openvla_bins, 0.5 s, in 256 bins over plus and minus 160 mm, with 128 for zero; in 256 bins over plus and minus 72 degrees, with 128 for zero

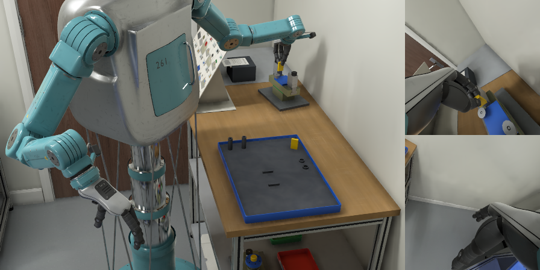R -189 217 1176, 1 85 52, 86 26 -44, 96, tips 15 -12 123, 21 106 124, 4 106 125. L 330 -308 2194, 2 83 56, 38 51 -77, 4, tips 15 -37 125, 24 -55 126, 6 -56 125. Base. Camera 1888, -1 -85 -52

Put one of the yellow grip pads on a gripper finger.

128 128 128 128 128 128 255 128 128 128 128 128 128 128 128 128 128 128 128 128 128 128 28 127 138 130 129 121 129 129 122 129 128 128 128
